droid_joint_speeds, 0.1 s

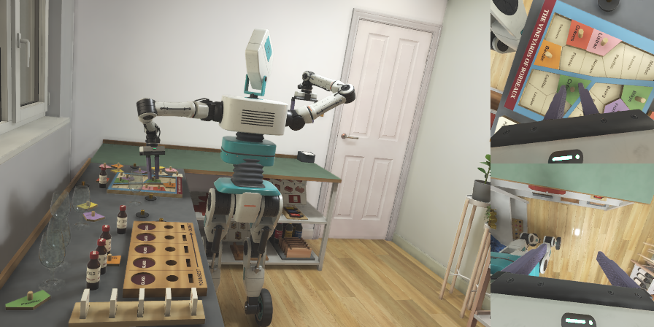R joints 17 124 12 115 -47 101 -152, 282 -373 423, 0 0 -100, 0 -100 0, 128. L joints 91 114 -121 120 -98 76 35, 150 477 43, -22 -11 -97, -48 88 1, 31. Torso joints 375. Base. Camera -1830 495 614, 94 -25 -22, -22 -97 13

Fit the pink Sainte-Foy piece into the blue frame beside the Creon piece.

[-0.01, 0.00, 0.00, 0.00, 0.00, -0.01, 0.00, 0.00, 0.37, 0.20, 0.04, 0.15, -0.01, 0.30, 0.43, 0.76, 0.003, 0.000, 0.000, 0.00]
